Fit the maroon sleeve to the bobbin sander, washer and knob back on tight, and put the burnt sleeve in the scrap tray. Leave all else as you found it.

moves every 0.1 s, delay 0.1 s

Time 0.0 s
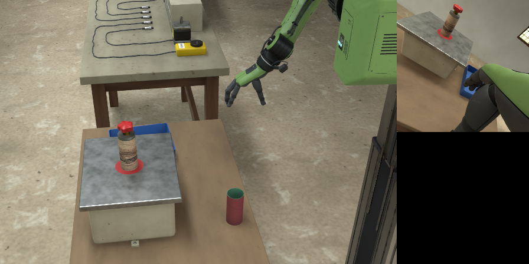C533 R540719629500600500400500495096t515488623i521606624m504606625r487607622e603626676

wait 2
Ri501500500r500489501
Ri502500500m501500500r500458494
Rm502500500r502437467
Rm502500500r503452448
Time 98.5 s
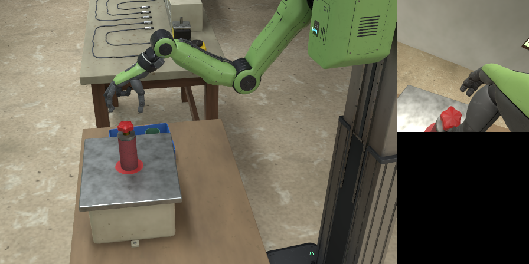C533 R445692578496599485400495497071t515504624i524590626m506589626r490540566e534682606

R502487498512484498500
R501493499506492498500
R501497499502497499500
hold
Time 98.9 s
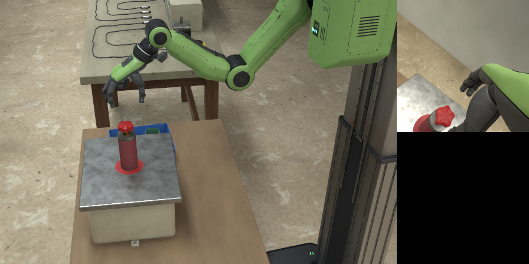C533 R446688578500600500403500477071t515504624i524590626m506589626r490540566e529678603

R500500500
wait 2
R500501500
R500501501
R500501501
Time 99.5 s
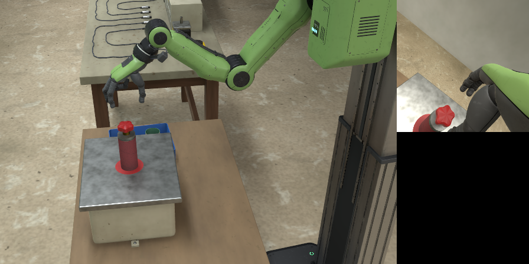C533 R446688578500600500403500476071t515504624i524590626m506589626r490540566e529678603

hold
hold
hold
hold
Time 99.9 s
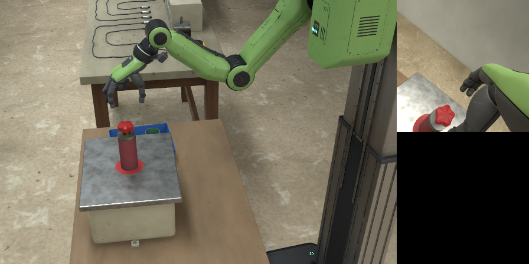C533 R446688578500600500403500477071t515504624i524590626m506589626r490540566e529678603

hold
hold
hold
hold
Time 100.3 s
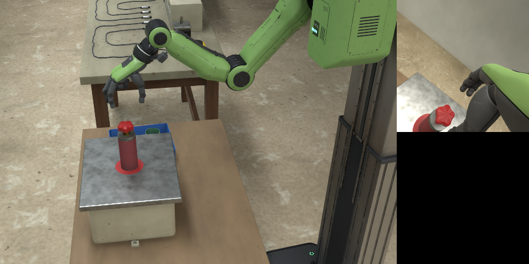C533 R446688578500600500403500477071t515504624i524590626m506589626r490540566e529678603

done
